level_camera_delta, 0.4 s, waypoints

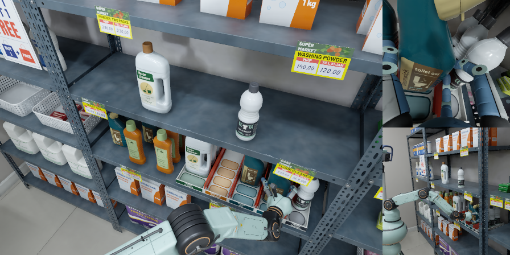R 389 960 637, 55 26 80, 82 0 -57, 81, tips 0 -101 136, 19 11 147, -19 12 147. Base. Camera 1071, 0 69 72, 100 0 0

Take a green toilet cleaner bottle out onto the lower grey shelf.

R499499500500500500495t500500500i499499500m505494497
